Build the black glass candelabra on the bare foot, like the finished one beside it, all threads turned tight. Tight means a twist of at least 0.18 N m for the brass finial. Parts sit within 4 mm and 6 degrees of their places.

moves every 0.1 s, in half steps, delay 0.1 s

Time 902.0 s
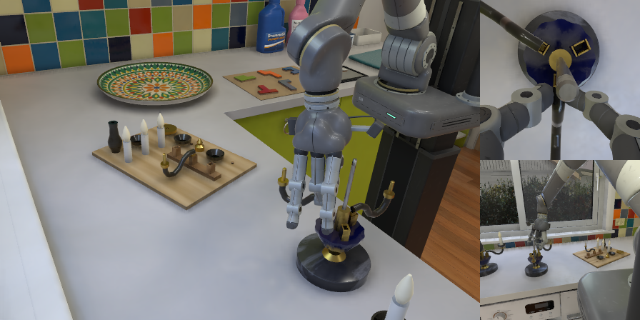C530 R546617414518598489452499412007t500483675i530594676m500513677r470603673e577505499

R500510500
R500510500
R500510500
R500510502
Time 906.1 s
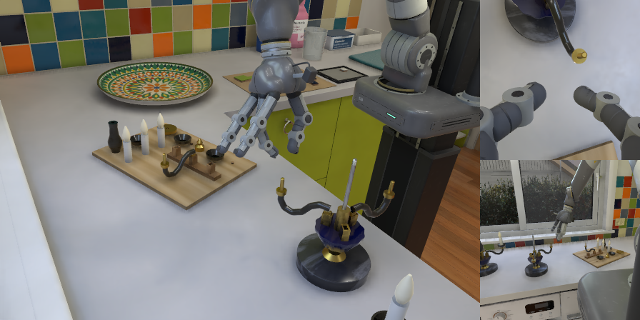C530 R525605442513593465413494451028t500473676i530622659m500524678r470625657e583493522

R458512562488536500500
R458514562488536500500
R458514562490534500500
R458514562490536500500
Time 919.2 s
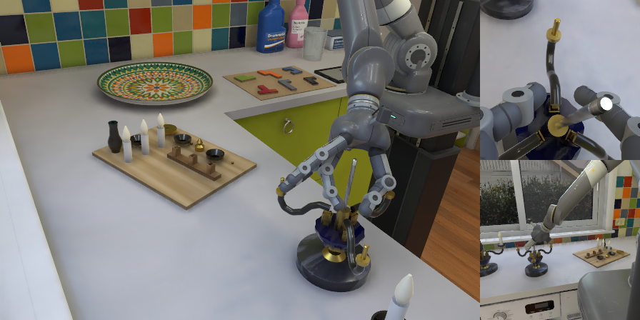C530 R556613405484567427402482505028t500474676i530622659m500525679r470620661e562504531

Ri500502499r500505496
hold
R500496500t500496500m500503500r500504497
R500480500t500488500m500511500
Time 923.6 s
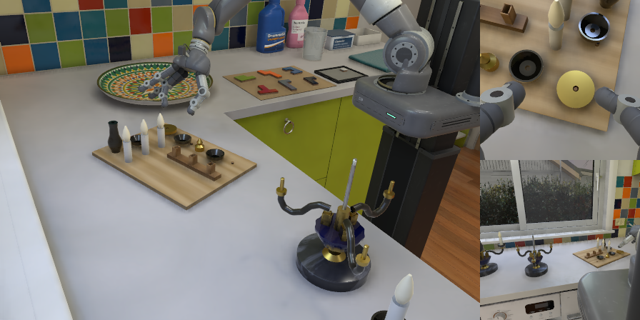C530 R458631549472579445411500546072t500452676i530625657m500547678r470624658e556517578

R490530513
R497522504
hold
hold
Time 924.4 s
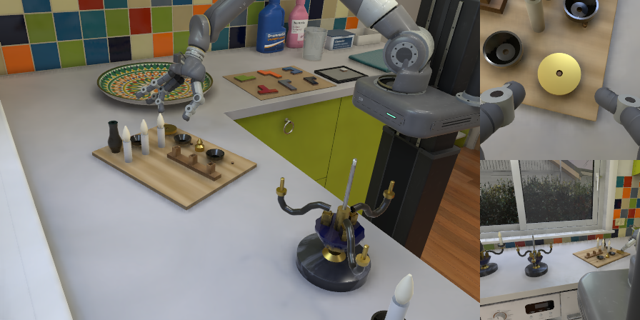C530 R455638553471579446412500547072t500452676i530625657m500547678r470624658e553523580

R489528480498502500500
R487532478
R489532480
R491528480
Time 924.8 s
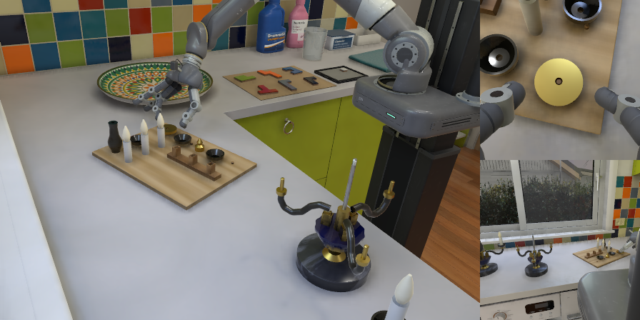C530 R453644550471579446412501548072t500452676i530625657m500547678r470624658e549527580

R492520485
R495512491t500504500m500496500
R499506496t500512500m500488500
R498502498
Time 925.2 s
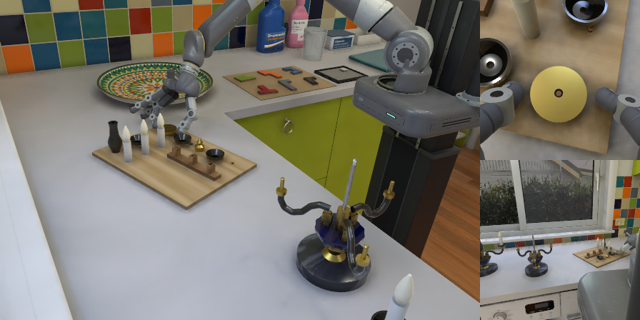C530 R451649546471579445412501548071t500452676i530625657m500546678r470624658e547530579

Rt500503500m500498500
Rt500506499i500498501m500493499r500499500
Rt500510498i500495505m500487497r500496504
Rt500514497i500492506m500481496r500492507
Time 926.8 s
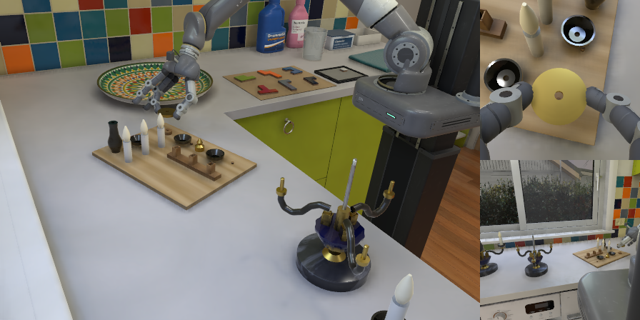C530 R452632545470579446412500548049t500462676i530598675m500534677r470599675e552520575

R540448447500492500500
R551462431500490500500
R558470422500490498500
R561474418498488498500
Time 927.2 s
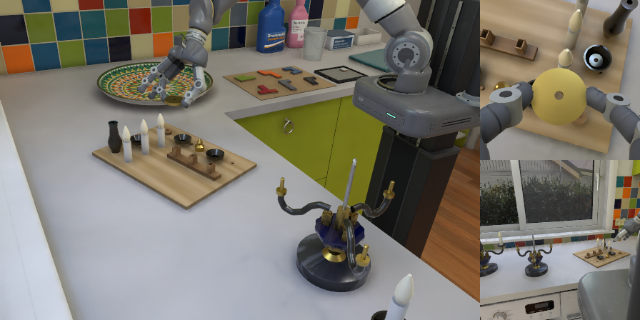C530 R460620535473579445410499543049t500462676i530597676m500534677r470598676e560509569

R563476419498488500500
R561476418500488500500
R563474419500488498500
R563474419500488498500
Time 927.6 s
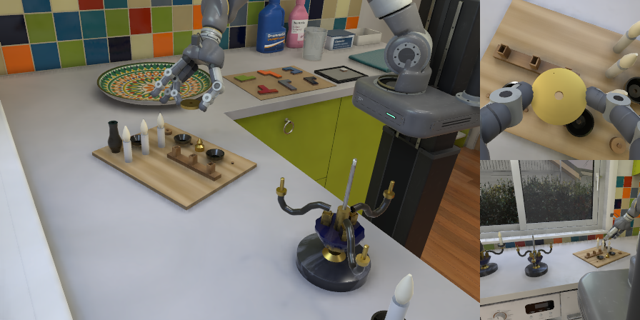C530 R474615517478579442406500535049t500462676i530597676m500534677r470598676e568501562

R561474420498488500500
R561474420498488500500
R563474419500488498500
R563474417500488498500e534480475
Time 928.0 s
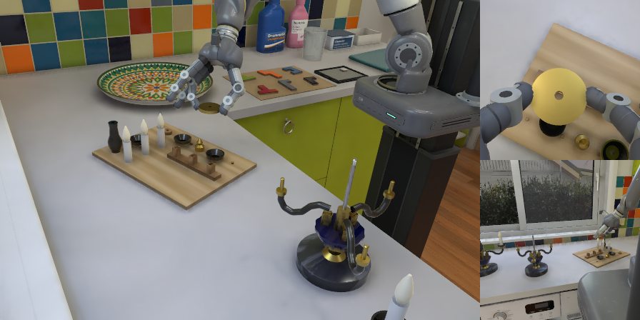C530 R488609499483579441404500527049t500462676i530597676m500534677r470598676e576495555

R561474418500488500500
R560474422498490500500
R563474420498490498500
R561474418500488500500
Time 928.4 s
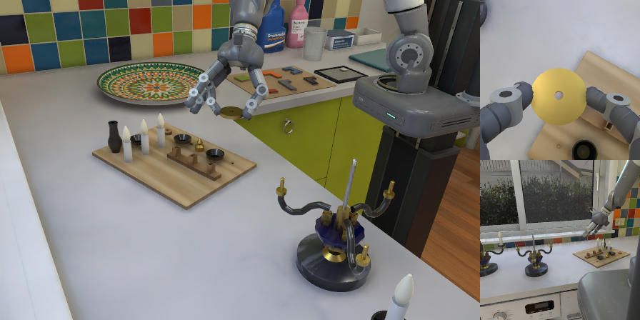C530 R501603480488579439402500519049t500462676i530597676m500534677r470598676e584490549

R561474418500488500500
R561474420500488500500
R563474420500488500500
R563474419498488498500
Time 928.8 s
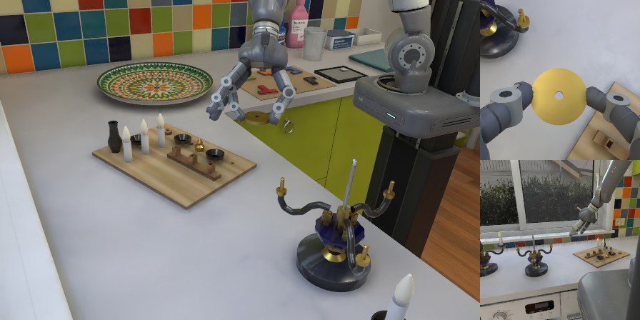C530 R515598462493579439401500511049t500462676i530597676m500534677r470598676e592487543

R561474418498488498500
R559474420498490500500
R561474420500490500500
R563474419500488500500
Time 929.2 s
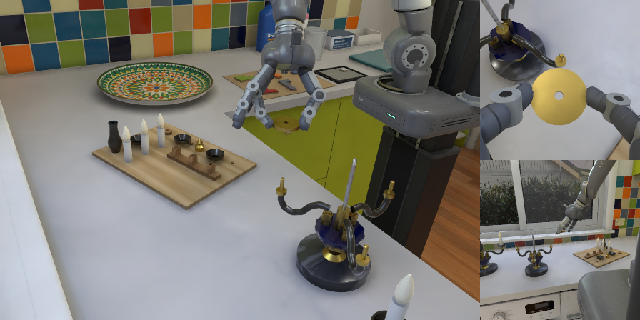C530 R529593444499579438400501502049t500462676i530597676m500534677r470598676e596486538

R563474418498488500500
R561474420498490500500
R558474424500490500500
R551478433500490500500
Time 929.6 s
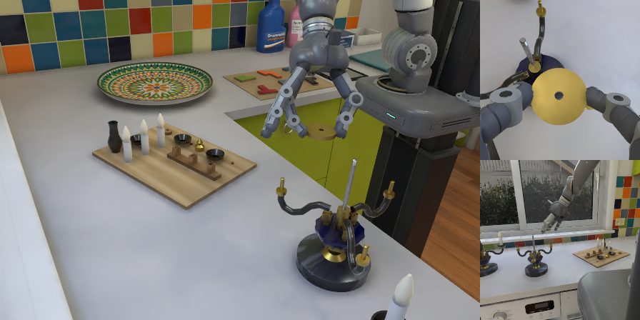C530 R543587426504579439400501494049t500462676i530597676m500534677r470598676e598486534

R543484444498492500500
R533498458498494500500
R523512471498496500500
R510520485
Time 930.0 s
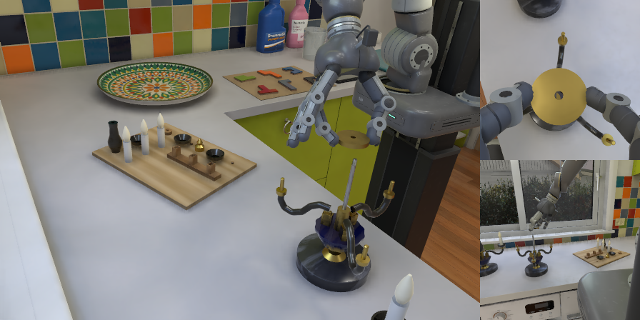C530 R553584413508579439401501488049t500462676i530597676m500534677r470598676e596487530

R503522496
R500512502500500500500
R500502502
hold
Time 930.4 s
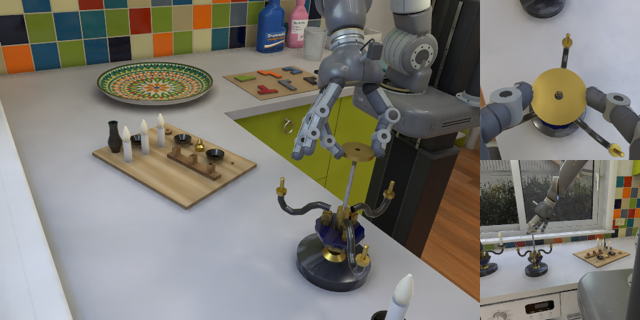C530 R554588411509579439401501487049t500462676i530597676m500534677r470598676e593488529

hold
R500500500
R500504500
R500508500
R500508502e486504502
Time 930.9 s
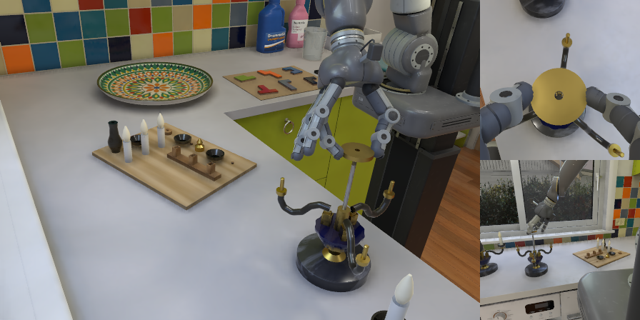C530 R554589411509579439401501487049t500462676i530597676m500534677r470598676e593488528

R500510502e485504504
R498510502e490504499
R500510500
R502508500
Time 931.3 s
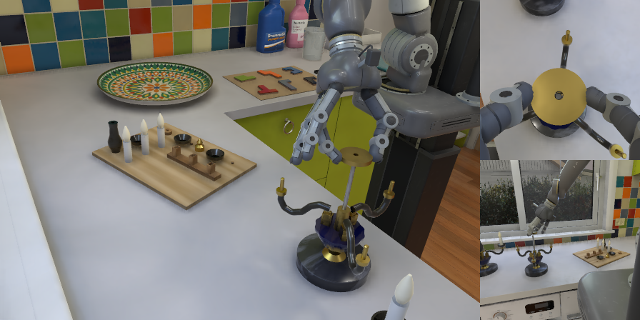C530 R554591411509579439401501487049t500462676i530597676m500534677r470598676e590488529

R500508502
R500508502
R500508502
R500504500
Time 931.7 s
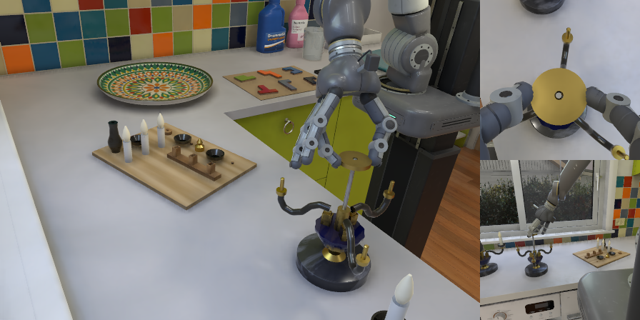C530 R554593411509579439401501487049t500462676i530597676m500534677r470598676e589489528

hold
hold
hold
R502514500
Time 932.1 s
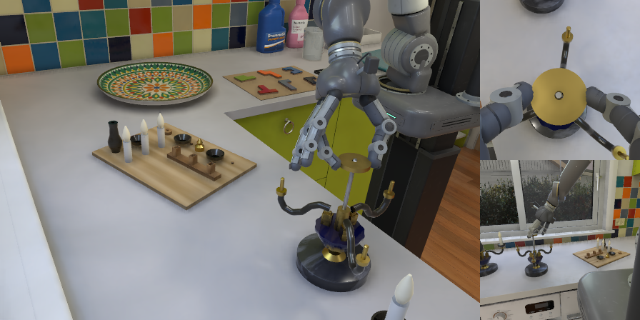C530 R554594411509579439401501487049t500462676i530597676m500534677r470598676e589489528

R500528500
R500538500
R500540502
R500542502
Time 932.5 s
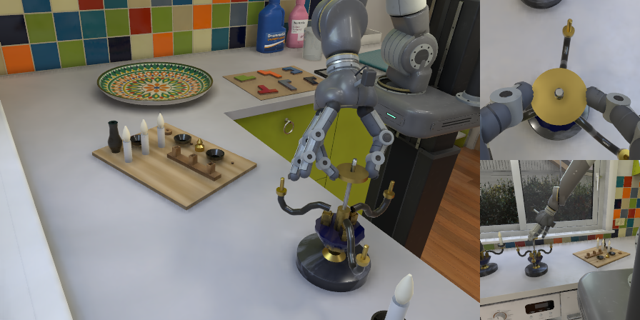C530 R554601411509579439401501487049t500462676i530597676m500534677r470598676e585491527

R500542500
R500542500
R500540502
R502536502
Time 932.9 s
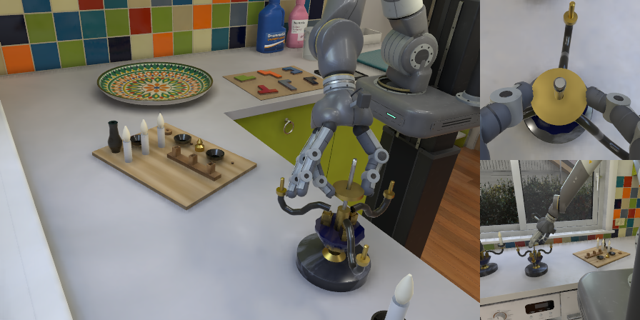C530 R554610411509579439401501487049t500462676i530597676m500534677r470598676e579494526

R502530500
R500522500
R500516500
R500512502
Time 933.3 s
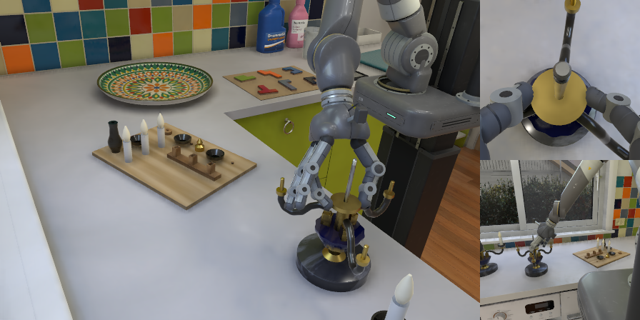C530 R554617411509579439401501487049t500462676i530597676m500534677r470598676e573497524

R500510502
R500506500
hold
hold
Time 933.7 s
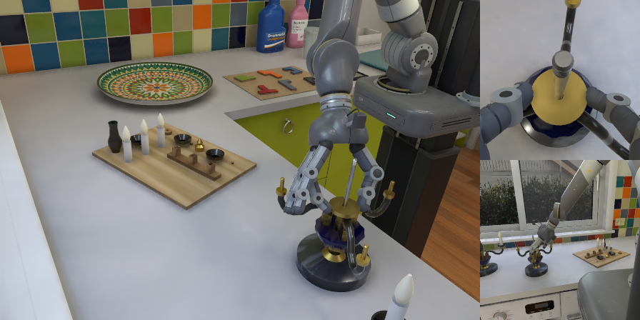C530 R554619411509579439401501487049t500462676i530597676m500534677r470598676e571499524

hold
Rt500507499m500491498
Rt500500499m500499500
Rt500498500m500501500
Rt500497500m500502500
Rt500496500m500503500
R500498502t500492500i500508496m500509500r500508496
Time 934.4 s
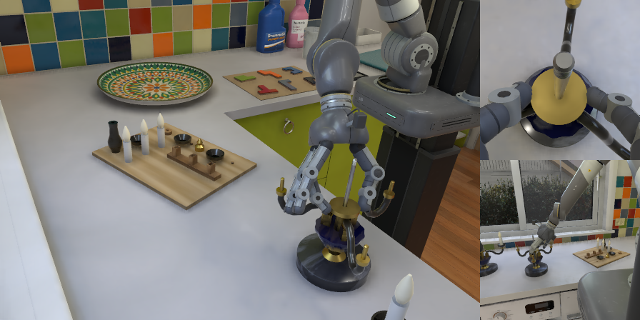C530 R554619411509579439401501487053t500460676i530597676m500536678r470598676e572498524

R499488506t500492500i500516491m500509500r500515491
R498476512t500494500i500520487m500508500r500514491
R498468516i500516488r500517487
R498466516i500510492r500514489
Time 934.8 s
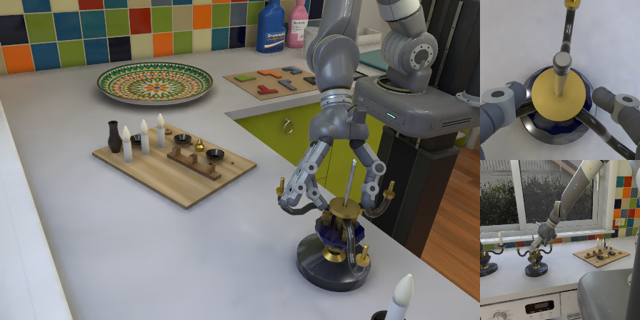C530 R554616413509579439401501487069t500453676i530611668m500545678r470610669e574497525

R498472512i500508493
R499482508i500508493r500506495
R499492504i500509492
Ri500507494
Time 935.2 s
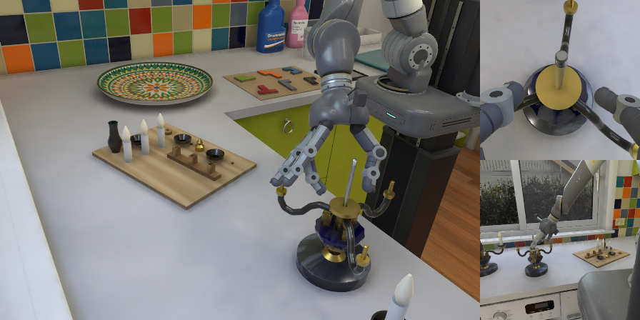C530 R554610415509579439401501487072t500452676i530617664m500546678r470623658e579494528

Ri500507494
hold
R500496500t500504500i500503497m500496500
R500480502t500512500m500488500
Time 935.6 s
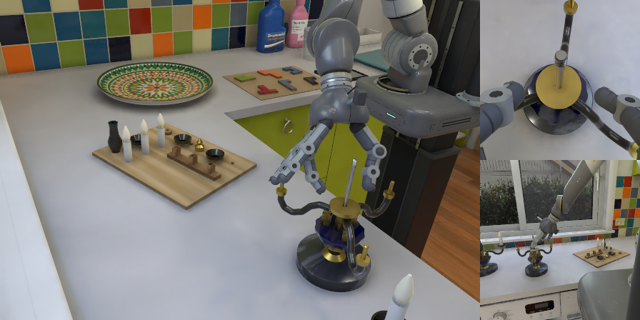C530 R554610415509579439401501487072t500452676i530624658m500546678r470624657e579493528

R497464504t500512500
R491452509500504500500t500512500m500488500
R480452515500510498500t500502500m500497500
R466468527500516498500t500506499i500496504m500491499r500497503
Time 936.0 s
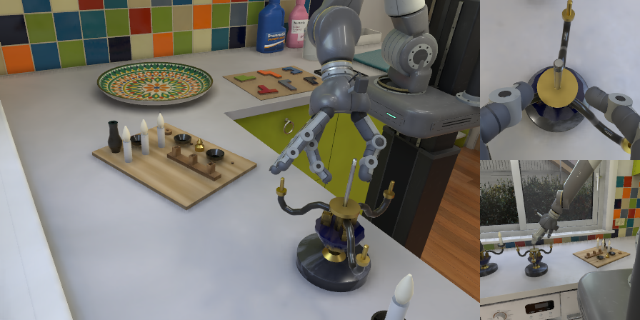C530 R553603416508579439401501488050t500462676i530625657m500535678r470624657e584491530

R452488537500520500500t500501500i500500501m500499500r500500499
R436504549500526500500t500506499i500498502m500493499r500498501
R424512559502532500500t500502500i500501498m500501500r500502498
R422514563502536500500t500503499i500501499m500495499r500501500
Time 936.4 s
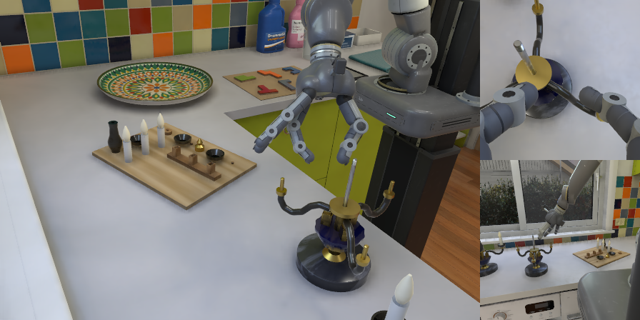C530 R542599424499579438400501504041t500465676i530623658m500530677r470623658e590488533

R422514563500536500500t500500501i500503497m500502501r500502499
R422514563502536500500i500505496
R420514563502536500500t500500501
R422514561502534502500i500503497
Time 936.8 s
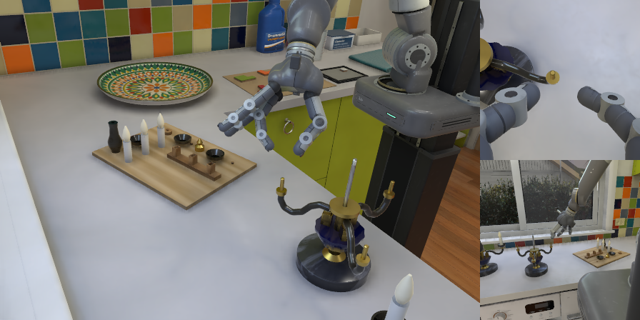C530 R524602438483579442405502531039t500467676i530622659m500529678r470625657e591488535

R422514561502534502500i500500499
R420514561502536500500
R420514561502536500500
R420514561502536500500i500501500
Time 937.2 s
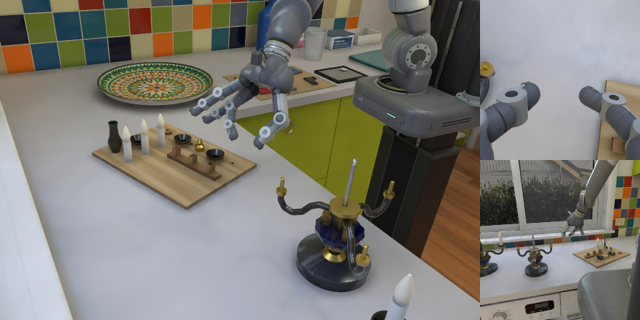C530 R506605452468580449416501555040t500467676i530624657m500530678r470625657e589488535

R422514561502536502500
R420514561502536502500
R420516561502536500500
R420514561502536500500
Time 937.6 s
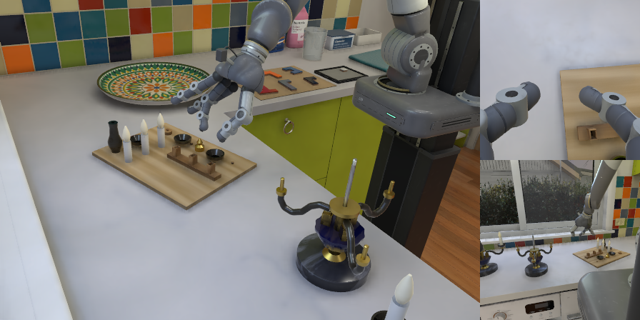C530 R488608466455580460434501575040t500467676i530626656m500530678r470625657e585490532

R420514561502536500500
R420514561502536502500
R420514559502536502500
R420514561502536500500
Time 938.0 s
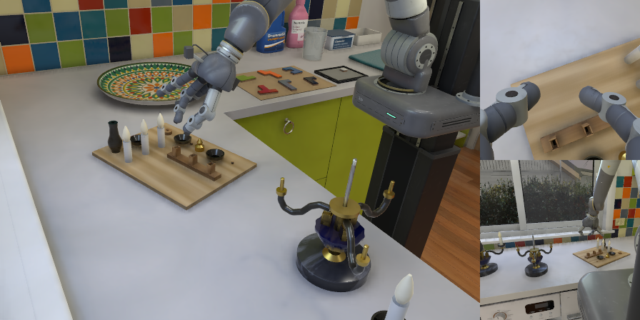C530 R470612480447580474457501590040t500467676i530625657m500530678r470625657e580494523

R420514559502536500500
R418514558502536500500
R418514558500536500500
R420514559500534500500
